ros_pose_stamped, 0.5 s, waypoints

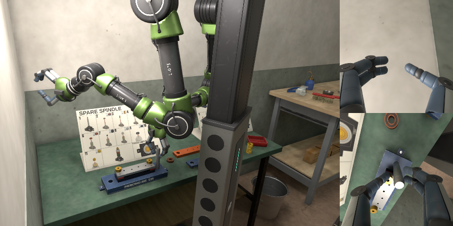R 186 25 892, -5 0 -100, -100 0 5, 29, tips 0 -23 145, 12 23 146, -12 23 146. L 511 356 1235, 96 29 4, 4 1 -100, 32, tips 0 25 129, 12 -24 131, -12 -24 131. Base. Camera -348 861 1489, 46 -81 -37, -86 -51 4
right_pose: {position: {x: 0.1858, y: 0.0249, z: 0.8923}, orientation: {x: 0.708, y: -0.705, z: -0.019, w: 0.018}}
right_gripper: {position: 0.0291}
right_thumb: {thumb_x: 0.0000, thumb_y: -0.0234, thumb_z: 0.1454}
right_index: {index_x: 0.0115, index_y: 0.0227, index_z: 0.1462}
right_middle: {middle_x: -0.0115, middle_y: 0.0227, middle_z: 0.1464}
left_pose: {position: {x: 0.5110, y: 0.3563, z: 1.2349}, orientation: {x: -0.556, y: 0.413, z: -0.428, w: 0.581}}
left_gripper: {position: 0.0318}
left_thumb: {thumb_x: 0.0000, thumb_y: 0.0251, thumb_z: 0.1294}
left_index: {index_x: 0.0115, index_y: -0.0238, index_z: 0.1306}
left_middle: {middle_x: -0.0115, middle_y: -0.0239, middle_z: 0.1309}
base: {forward: 0.0000, left: 0.0000, turn_left: 0.000}

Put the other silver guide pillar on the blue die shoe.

right_pose: {position: {x: 0.2355, y: -0.0124, z: 0.9863}, orientation: {x: 0.623, y: -0.781, z: -0.005, w: 0.023}}
right_gripper: {position: 0.0337}
right_thumb: {thumb_x: 0.0000, thumb_y: -0.0258, thumb_z: 0.1453}
right_index: {index_x: 0.0115, index_y: 0.0251, index_z: 0.1462}
right_middle: {middle_x: -0.0115, middle_y: 0.0252, middle_z: 0.1464}
left_pose: {position: {x: 0.5110, y: 0.3560, z: 1.2349}, orientation: {x: -0.556, y: 0.413, z: -0.428, w: 0.581}}
left_gripper: {position: 0.0319}
left_thumb: {thumb_x: 0.0000, thumb_y: 0.0247, thumb_z: 0.1292}
left_index: {index_x: 0.0115, index_y: -0.0236, index_z: 0.1305}
left_middle: {middle_x: -0.0115, middle_y: -0.0242, middle_z: 0.1308}
